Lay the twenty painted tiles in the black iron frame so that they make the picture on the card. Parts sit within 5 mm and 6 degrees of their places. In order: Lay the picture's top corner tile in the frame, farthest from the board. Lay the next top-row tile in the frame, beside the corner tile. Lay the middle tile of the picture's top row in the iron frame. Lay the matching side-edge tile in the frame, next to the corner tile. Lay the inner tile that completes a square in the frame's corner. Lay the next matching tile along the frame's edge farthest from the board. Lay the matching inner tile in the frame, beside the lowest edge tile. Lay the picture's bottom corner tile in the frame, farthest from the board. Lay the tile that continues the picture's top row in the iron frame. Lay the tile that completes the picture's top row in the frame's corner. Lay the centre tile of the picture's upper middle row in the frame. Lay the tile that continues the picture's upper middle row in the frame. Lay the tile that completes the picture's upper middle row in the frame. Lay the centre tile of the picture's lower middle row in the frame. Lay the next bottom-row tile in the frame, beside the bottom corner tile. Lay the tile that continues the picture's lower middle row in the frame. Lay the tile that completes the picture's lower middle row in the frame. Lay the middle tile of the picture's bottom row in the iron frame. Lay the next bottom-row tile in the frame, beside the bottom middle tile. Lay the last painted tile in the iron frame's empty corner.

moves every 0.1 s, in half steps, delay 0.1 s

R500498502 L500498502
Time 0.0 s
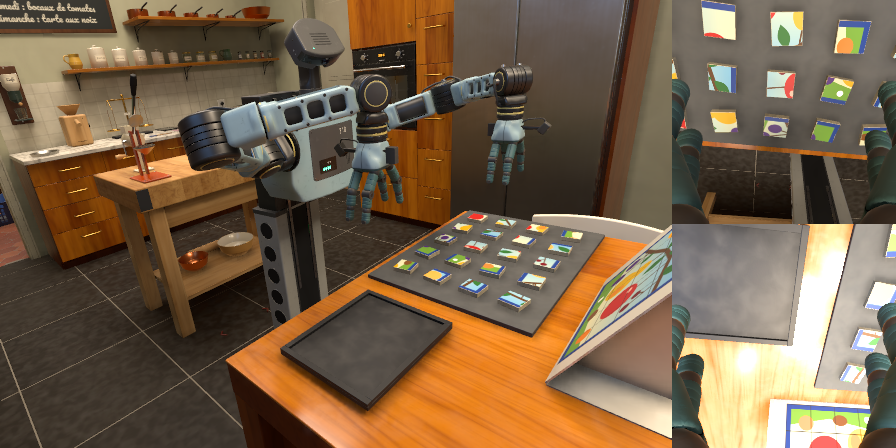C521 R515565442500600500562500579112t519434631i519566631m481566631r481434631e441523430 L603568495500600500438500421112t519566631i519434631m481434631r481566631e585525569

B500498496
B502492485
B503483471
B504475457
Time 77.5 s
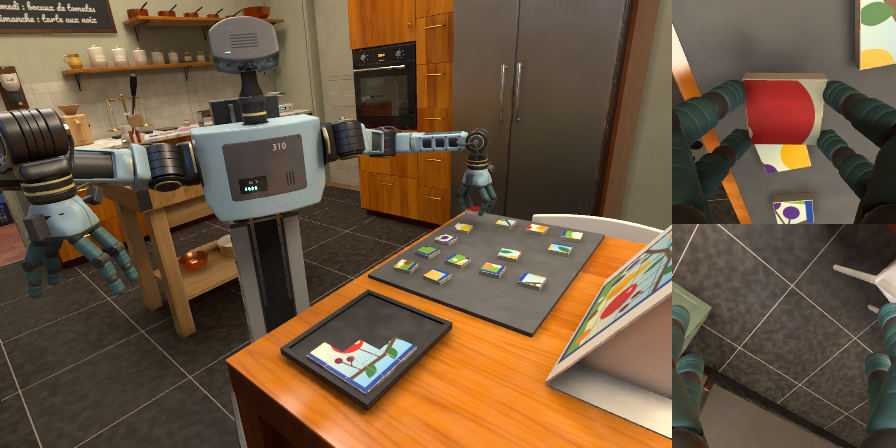C521 R399565382500600500600500493112t519434631i519566631m481566631r481434631e347527434 L604612550501600500557500418045t519531631i519470631m481470631r481531631e535559583

L409498350500580502500e518498491
L405500349498582502500e529496484
L403500349498582502500e542494476
L400500350497584504500e556492466
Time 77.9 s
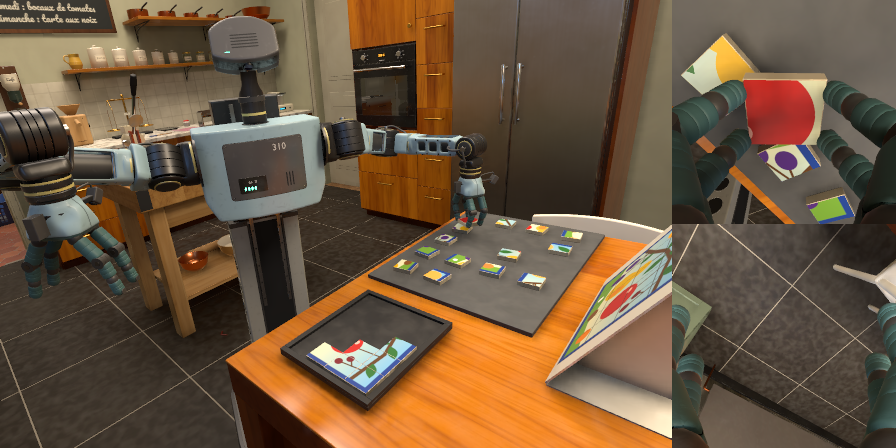C521 R399565381500600500600500493112t519434631i519566631m481566631r481434631e347527434 L590612527501600501518501402045t519531631i519470631m481470631r481531631e537559582

L396498352497584504500e568488454
L393498355497584504500e578484440
L391498357498582502500e587478423
L389500359498582502500e594472404
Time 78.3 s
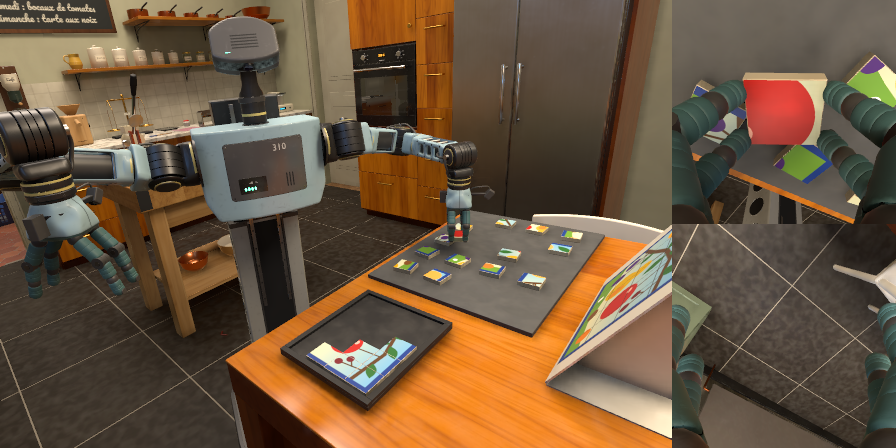C521 R399565381500600500600500493112t519434631i519566631m481566631r481434631e347528434 L575612503500600501473501404045t519531631i519470631m481470631r481531631e547557576

L387498360498582502500e597460384
L384498362498584502500e595452361
L382498364498584502500
L380500365497584504500
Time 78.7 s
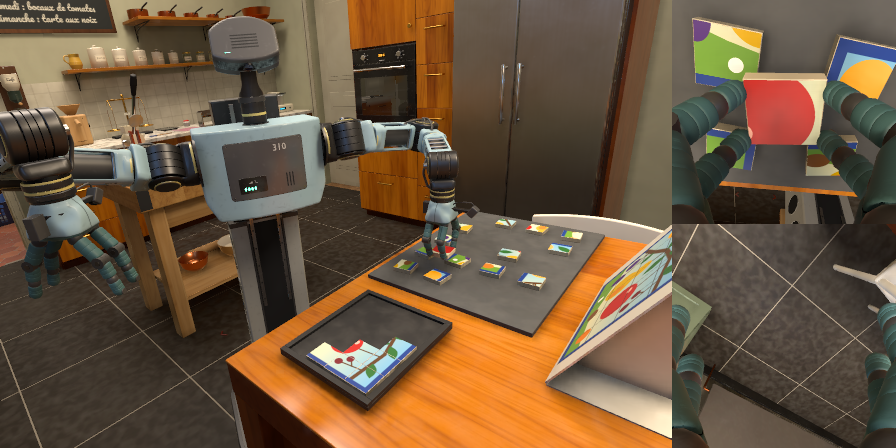C521 R399565381500600500600500493112t519434631i519566631m481566631r481434631e347527434 L558612481500600501434501425045t519531631i519470631m481470631r481531631e563551559

L377500367497582504500
L375500369497582504500e524436299
L373498370497582504500e497440293
L371498372498584502500
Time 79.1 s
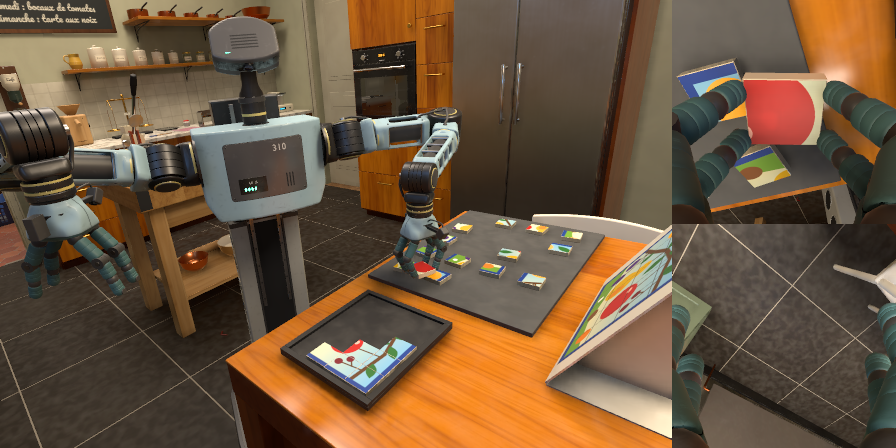C521 R399565381500600500600500493112t519434631i519566631m481566631r481434631e347528434 L539612459500600501408500462045t519531631i519470631m481470631r481531631e572542530

L368498376498584502500
L366498377498584502500
L363498379497582504500
L363500381497582504500
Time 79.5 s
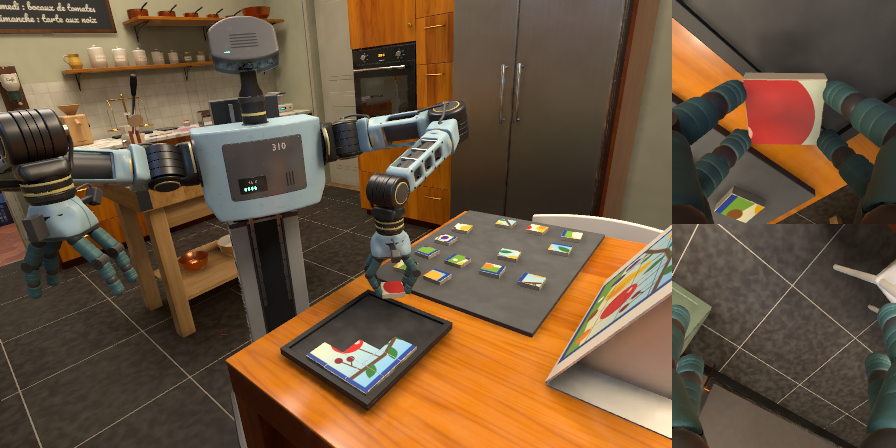C521 R399565381500600500600500493112t519434631i519566631m481566631r481434631e346527435 L520612439501600502400501506045t519531631i519470631m481470631r481531631e567535498

L362500385497582504500e392504361
L376506399495582503500e397510386
L394512416495580503500e405516410
L423514439496568501500e431524440
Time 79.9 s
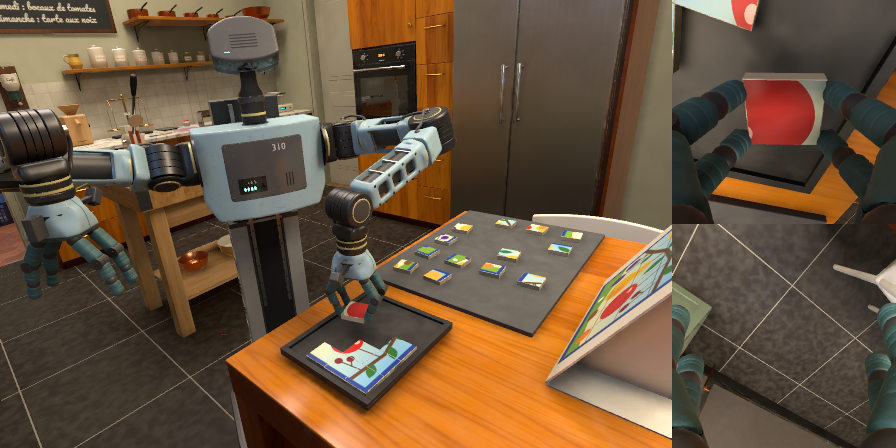C521 R398565381500600500600500493112t519434631i519566631m481566631r481434631e346527435 L499613422500600502412499548045t519531631i519470631m481470631r481531631e552535475

L448512459496552501500e451520462
Le473512479
L487504490498516502500
hold
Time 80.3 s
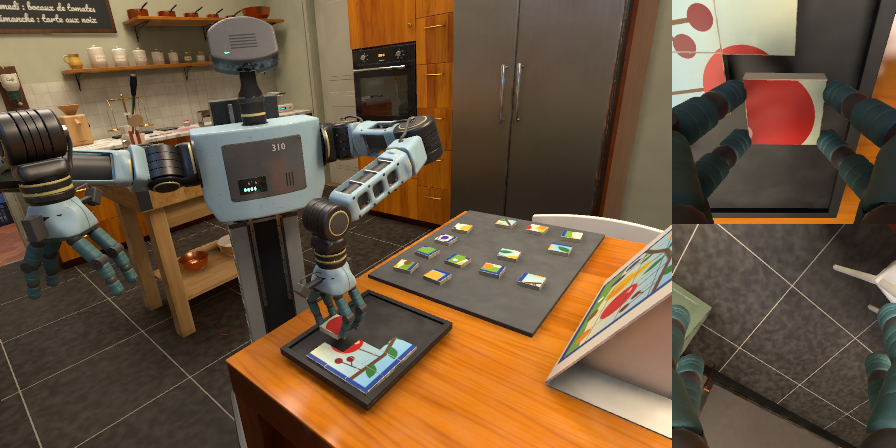C521 R398565381500600500600500493112t519434631i519566631m481566631r481434631e346528435 L491615415500600501429499570045t519531631i519470631m481470631r481531631e543538467

hold
hold
L500498502
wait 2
L502498502
L503498505
hold
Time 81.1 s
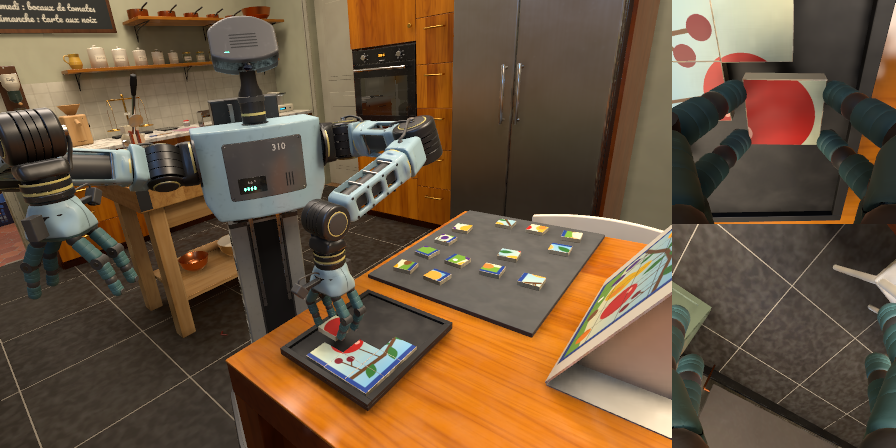C521 R398565381500600501600500493112t519434631i519566631m481566631r481434631e346527435 L490615414500600501430499571045t519531631i519470631m481470631r481531631e542538467

hold
L502498502
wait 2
L500514502498498500500
L500528500496498501500
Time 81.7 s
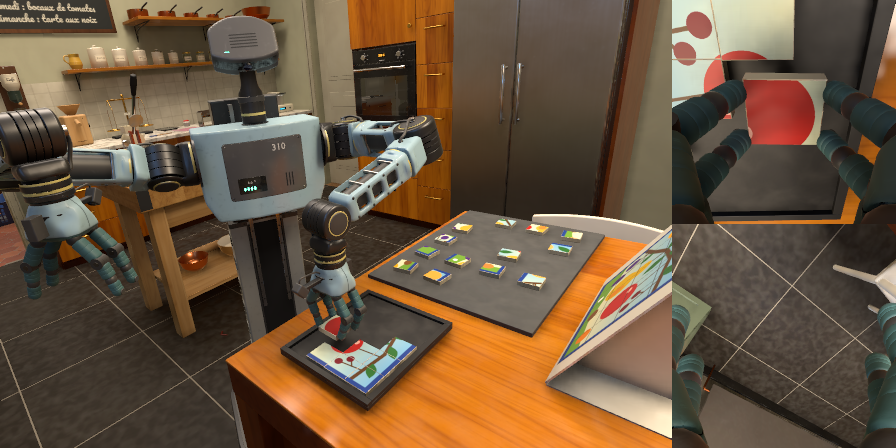C521 R398565381500600501600500493112t519434631i519566631m481566631r481434631e346527435 L491615415500600501430499571045t519531631i519470631m481470631r481531631e542538467

L498536500
L498534500498498502500
L500524500
L500516502t500494499i500509499m500509499r500491499
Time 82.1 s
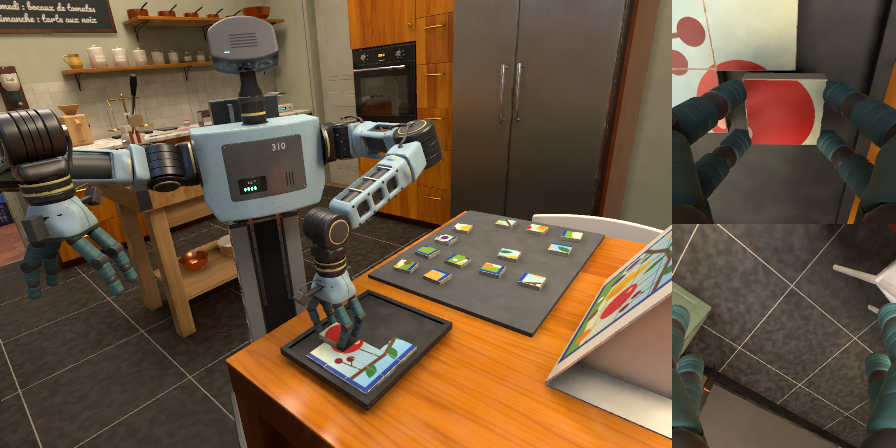C521 R398565381500600501600500493112t519434631i519566631m481566631r481434631e346527435 L490620414499600500429500571045t519531631i519470631m481470631r481531631e542541467

L500506502498500498500t500498500i500503500m500503500r500497500
L499498504495500495500t500501500i500499500m500499500r500501500
L499492504486500486500t500503500i500497500m500497500r500503500
L499488504481500479500t500504500i500496500m500496500r500504500
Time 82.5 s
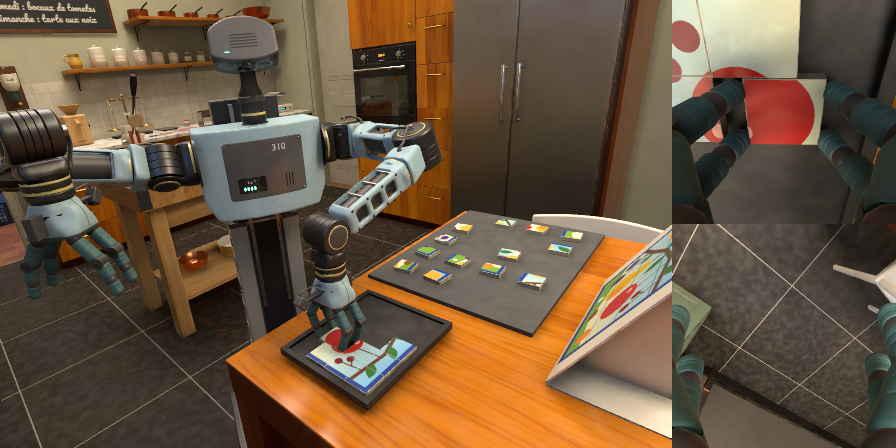C521 R398565381500600500600500493112t519434631i519566631m481566631r481434631e346527435 L490622414500600499429501570047t519532631i519469631m481469631r481532631e541541466

L507490493483500481500
L515492482
L520496477
L520498479
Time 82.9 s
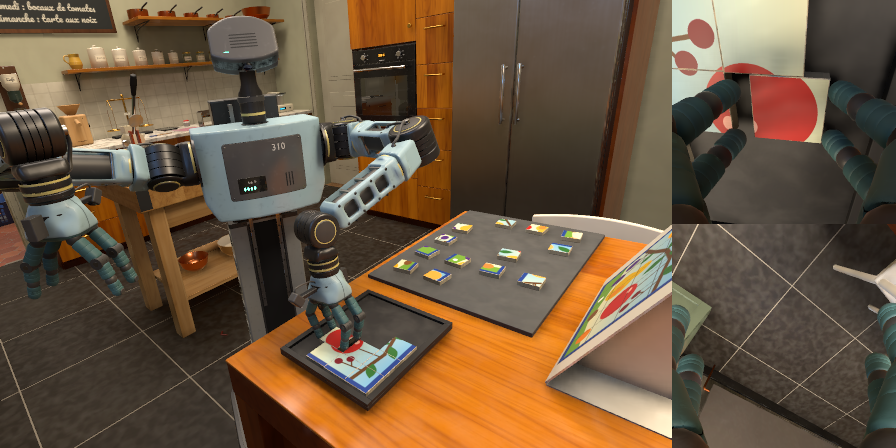C521 R398565381500600500600500493112t519434631i519566631m481566631r481434631e346527435 L491620413510599490430514570054t519535631i519465631m481465631r481535631e540539466

hold
hold
hold
L502498500
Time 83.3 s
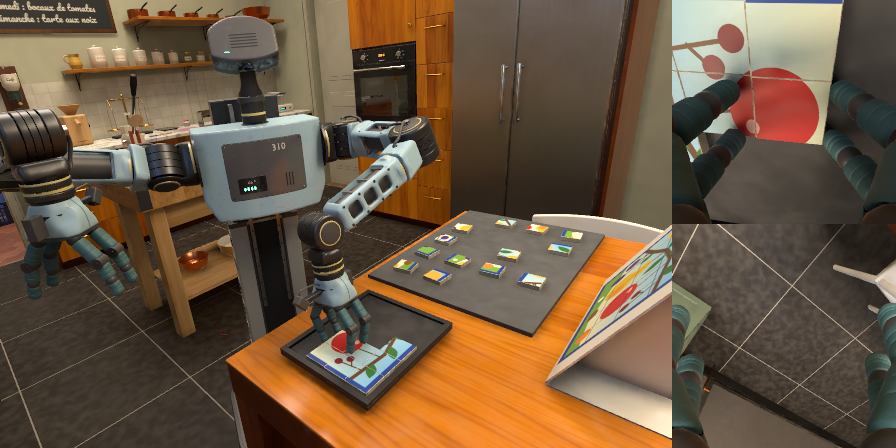C521 R398565381500600501600500493112t519434631i519566631m481566631r481434631e346527435 L493620410510599490430514570055t519536631i519465631m481465631r481536631e540539465

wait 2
Lr500499500
hold
L499492504t500502500i500497500m500497500r500501500
L499478508
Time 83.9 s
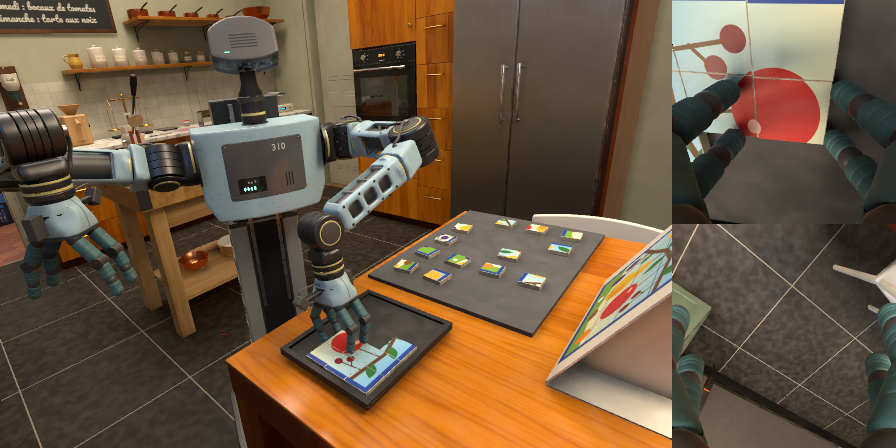C521 R398565381500600501600500493112t519434631i519566631m481566631r481434631e346527435 L493620410510599490430515570055t519536631i519465631m481465631r481536631e540539465

L498464510
L502456512498496500500r500501500
L517460519498484502500
L540472531497464506500
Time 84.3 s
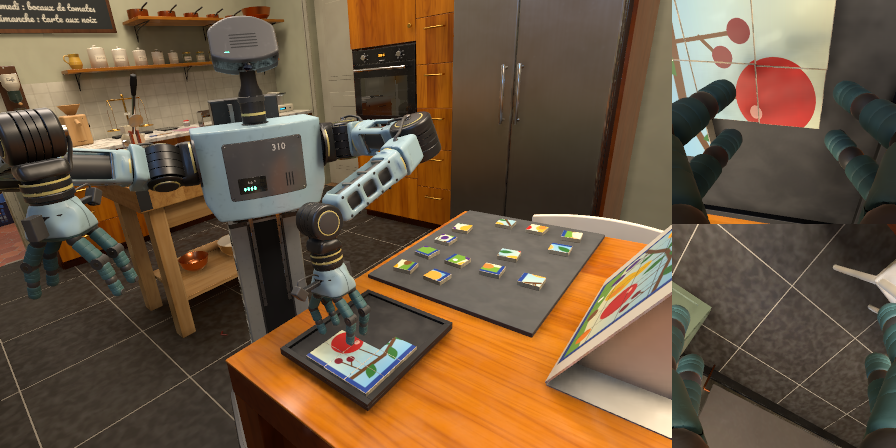C521 R398565381500600501600500493112t519434631i519566631m481566631r481434631e346527435 L493615411511599489429515569059t519538631i519463631m481463631r481537631e541537466

L568484545497440508500e559482548
L596492560496416512500e576486567
L614496571496398514500
L625498581496388514500
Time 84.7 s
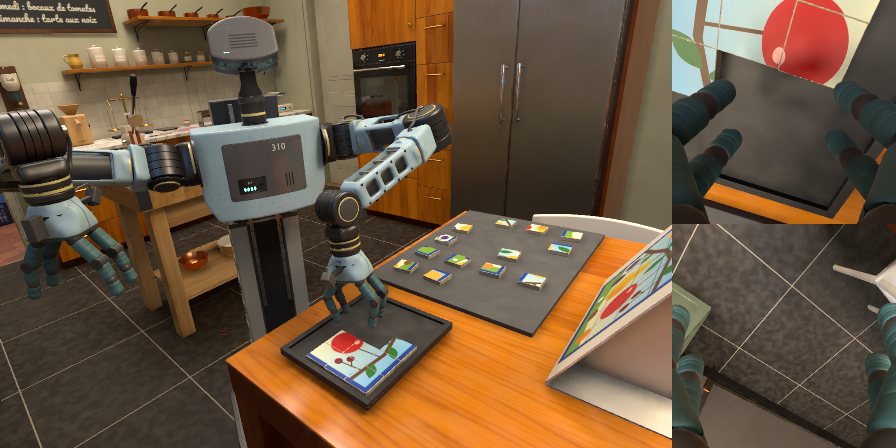C521 R398565381500600501600500493112t519434631i519566631m481566631r481434631e346528435 L504612418509599490410513542059t519538631i519462631m481462631r481537631e549534473

L628500583496384514500
L630500584496384512500
L630500584496382512500
L630502584498382510500e555512626
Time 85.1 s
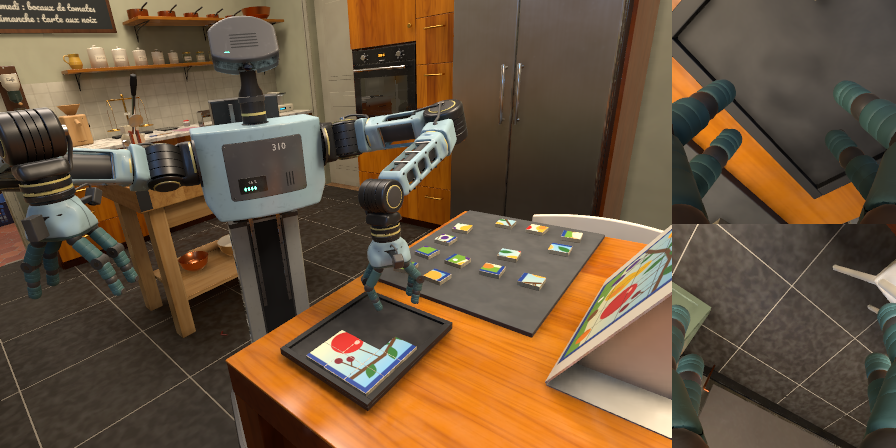C521 R398565381500600501600500493112t519434631i519566631m481566631r481434631e346527435 L524612430507599492402505481059t519538631i519462631m481462631r481537631e563534490

L630502584498382510500e543516626
L630502584498382510500e532520629
L630500584499382508500e523524625
L630500584501382508500
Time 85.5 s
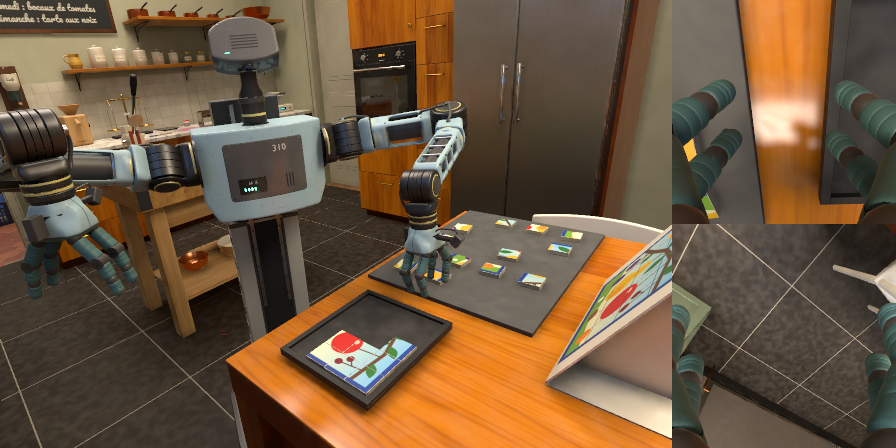C521 R399565381500600501600500493112t519434631i519566631m481566631r481434631e346528435 L544612443505600494433499426059t519538631i519462631m481462631r481537631e571536511

L630500584501382508500
L630500584501382506500
L630502584503382507500
L632502584503380505500
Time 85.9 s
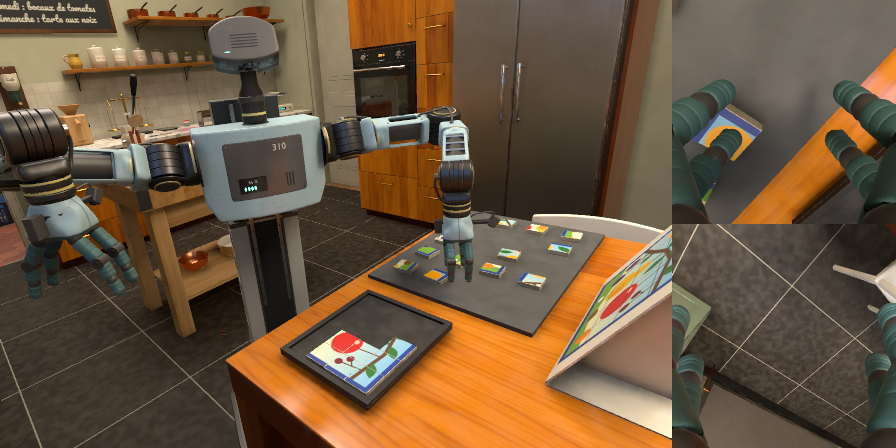C521 R399565381500600501600500493112t519434631i519566631m481566631r481434631e346527435 L565612456503600496491497400059t519538631i519462631m481462631r481537631e572541531

L623506578503380505500
L606512570503382505500
L583516554504394503500
L559514538504416503500
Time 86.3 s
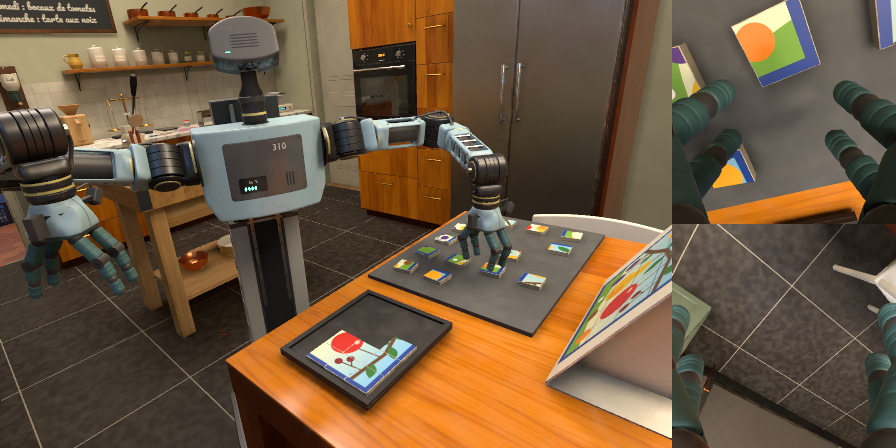C521 R399565382500600500600500493112t519434631i519566631m481566631r481434631e346527435 L583613468500600499553499415059t519538631i519462631m481462631r481537631e570545542

L537510524504442501500
hold
hold
hold
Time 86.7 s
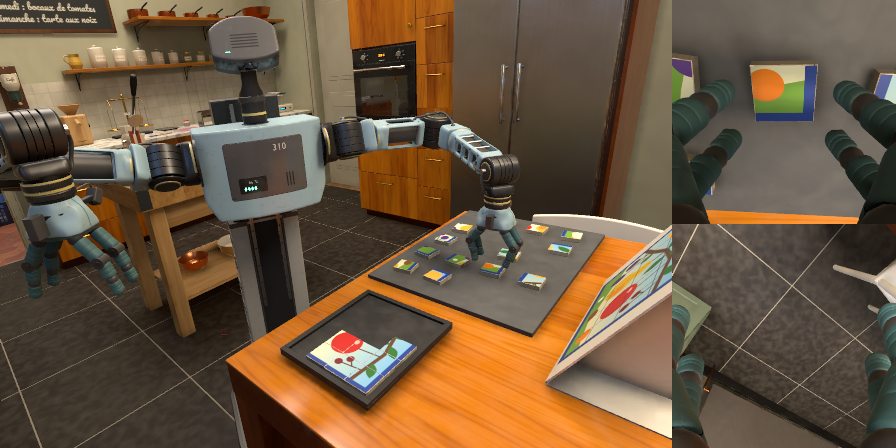C521 R399565381500600500600500493112t519434631i519566631m481566631r481434631e346527434 L589615471499600500577501436059t519538631i519462631m481462631r481537631e570546544

hold
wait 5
L498520500
L498538500498498500500t500496500i500504500m500504500r500496500
L498546502i500506500m500506500r500494500
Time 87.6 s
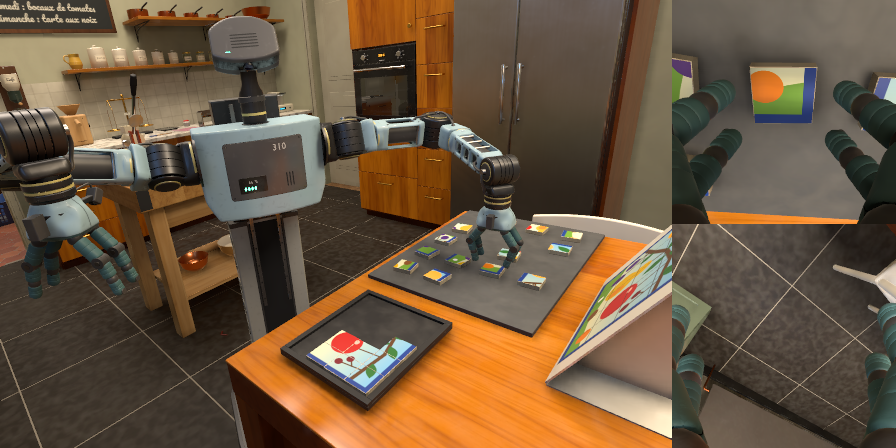C521 R399565381500600500600500493112t519434631i519566631m481566631r481434631e346527434 L589616471500600501577500436059t519538631i519462631m481462631r481537631e570545544

L498540502t500496500i500504500m500504500r500496500
L498526502t500495500i500505500m500505500r500495500
Lt500498500i500501500m500501500r500499500
Lt500496499i500506499m500506499r500494499
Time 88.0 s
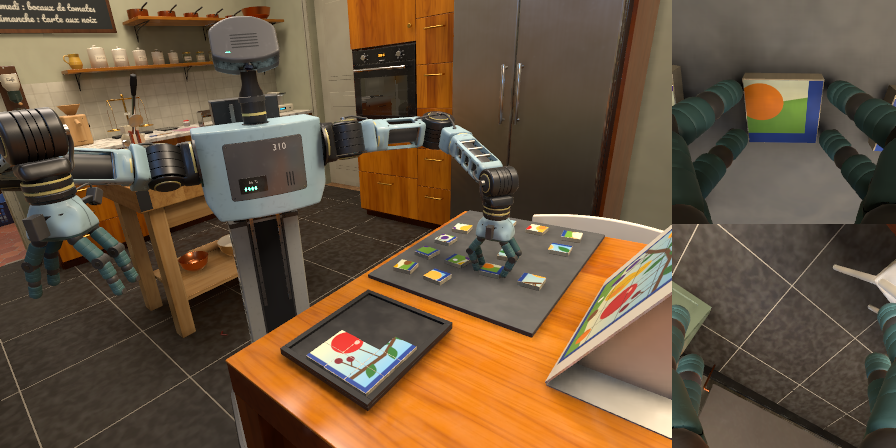C521 R399565381500600500600500493112t519434631i519566631m481566631r481434631e346527435 L589622471500600500578500437050t519533631i519467631m481467631r481533631e570546542

Lt500494499i500511498m500511498r500489498
Lt500492498i500514497m500514497r500486497
hold
Lt500493499
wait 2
L500486502
L498470500
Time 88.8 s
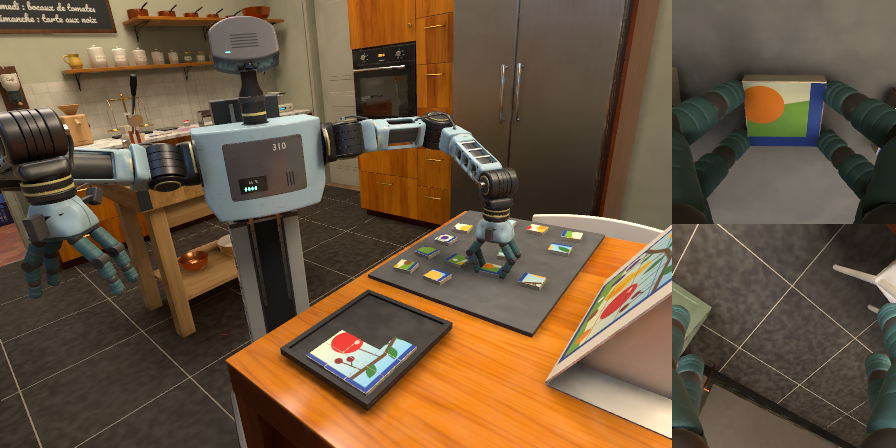C521 R399565381500600500600500493112t519434631i519566631m481566631r481434631e346527434 L589623471500600500578500437045t519531631i519469631m481469631r481530631e570546542

L496452499500502500500
L488442496500506500500
L466448486500514500500
L440462472500524500500
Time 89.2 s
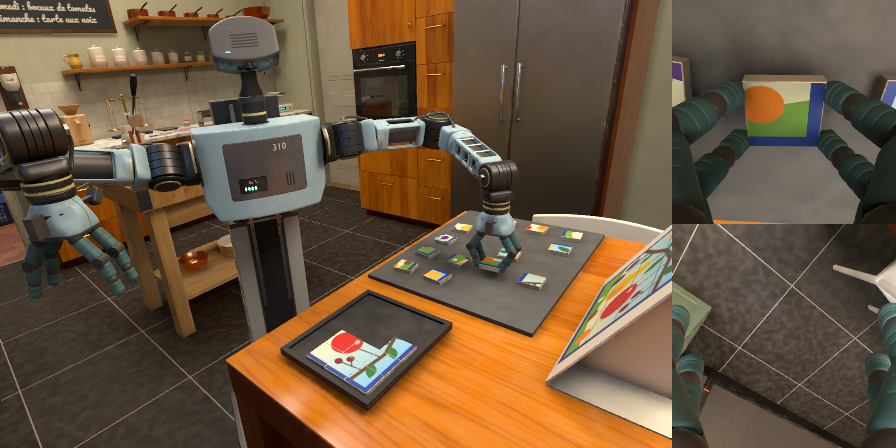C521 R399565381500600500600500493112t519434631i519566631m481566631r481434631e346527435 L589617471500600500577500436045t519531631i519469631m481469631r481530631e570546544

L406478453500538500500
L380488440500548500500
Re502500498 L361494431500556500500e514476425
L351498430500560500500e513470409
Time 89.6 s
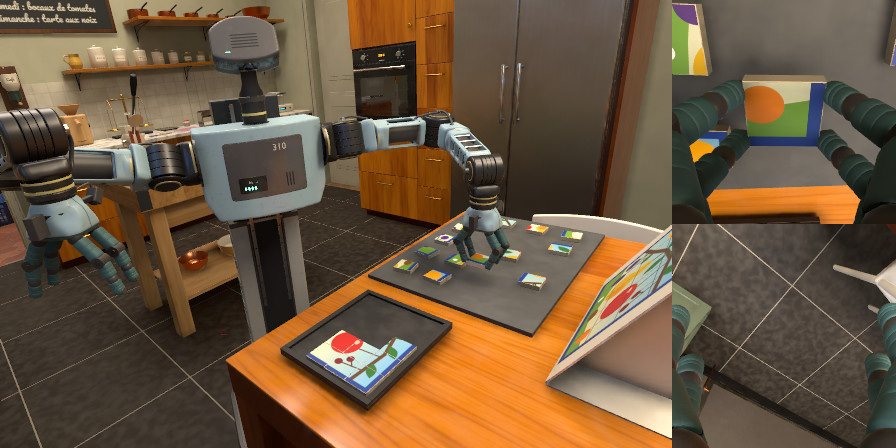C521 R399565382500600500600500493112t519434631i519566631m481566631r481434631e346527434 L577612464500600500565500424045t519531631i519469631m481469631r481530631e571544540

L350498427500560502500e508462396
L349498429500560502500
L350498427500560502500
L347498429500562502500
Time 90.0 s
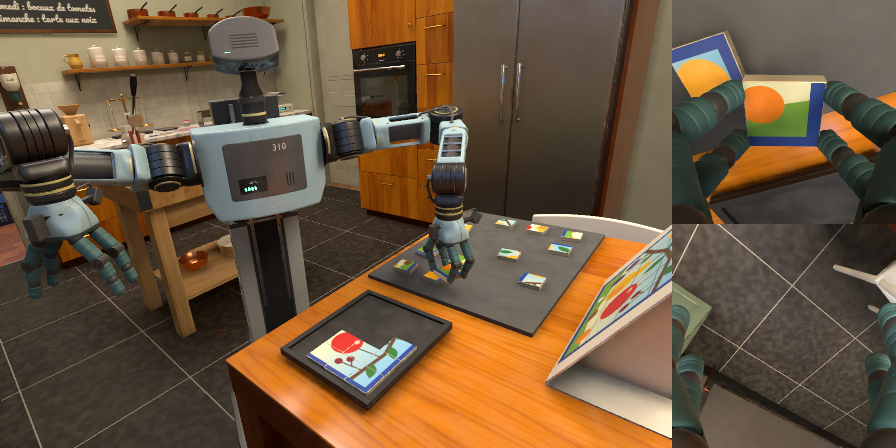C521 R399565381500600500600500493112t519434631i519566631m481566631r481434631e346528434 L554612452501600500537500407045t519531631i519469631m481469631r481530631e573539525

L348500427500562502500
L348500427498562502500e454478357
L346500427498562502500
L348498427498560502500
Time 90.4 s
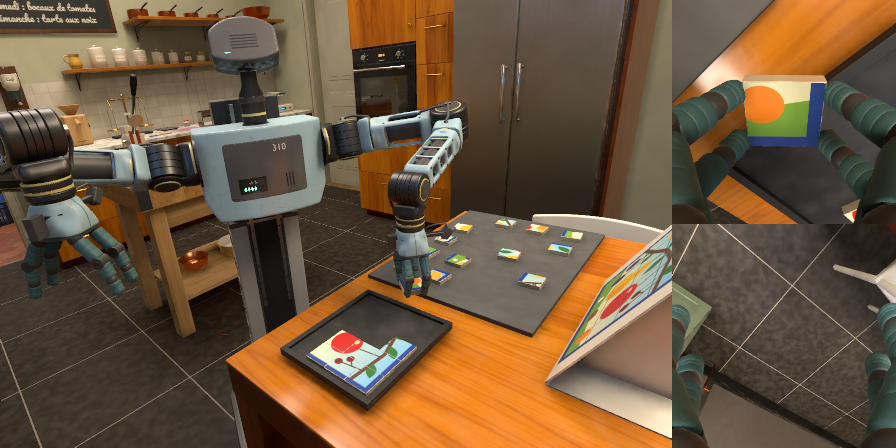C521 R399565381500600500600500493112t519434631i519566631m481566631r481434631e346528435 L530612441501600501505501400045t519531631i519469631m481469631r481530631e569535503

L348498427500560502500
L348498427500560502500
L346500427497562504500
L350502427497562504500
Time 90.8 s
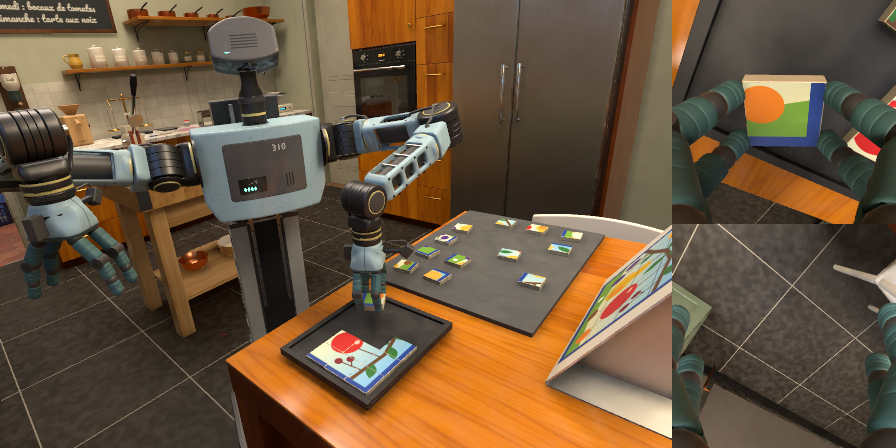C521 R399565381500600500600500493112t519434631i519566631m481566631r481434631e346528435 L507612429501600501472501404045t519531631i519470631m481469631r481530631e557534481

L366508436497562504500e392514414
L387512448498558502500e402516432
L419514461498550502500
L445510475498536502500
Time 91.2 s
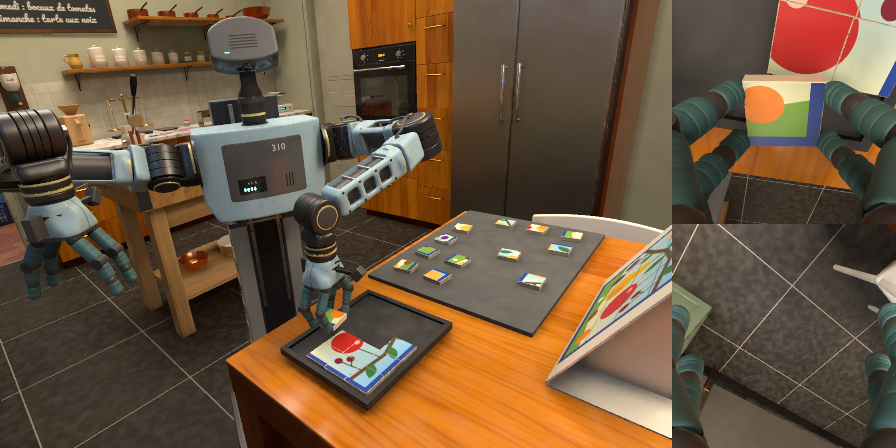C521 R398565381500600500600500493112t519434631i519566631m481566631r481434631e346528435 L485613418501600501442501419045t519531631i519470631m481469631r481530631e540536466

L470508487498522502500
L487502494
hold
hold
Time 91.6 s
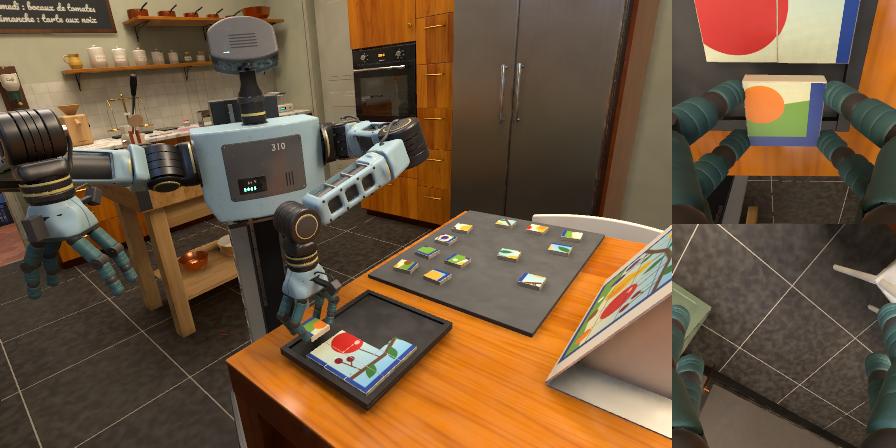C521 R398565381500600500600500493112t519434631i519566631m481566631r481434631e346527435 L478615414500600501429501429045t519531631i519470631m481469631r481530631e534538462

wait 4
L504500503
hold
hold
hold
L502510502
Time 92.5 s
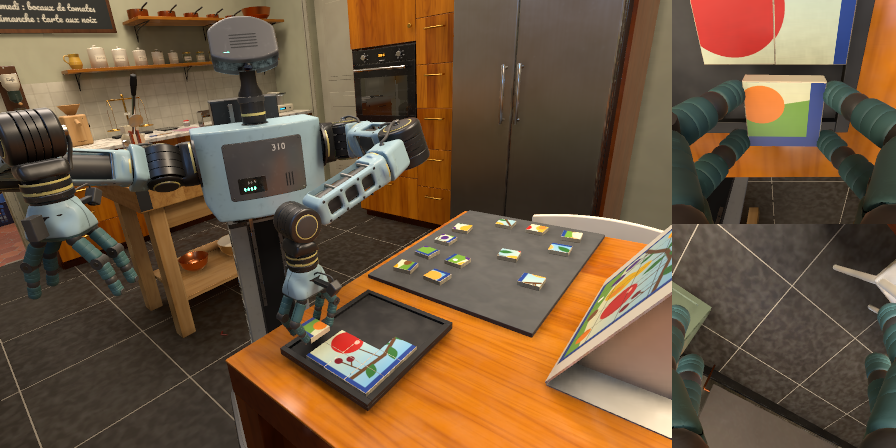C521 R398565381500600501600500493112t519434631i519566631m481566631r481434631e346527435 L478615414500600500429500429045t519531631i519470631m481469631r481530631e534538462

L502522502
L502528502500498500500
L504526501
L504522501
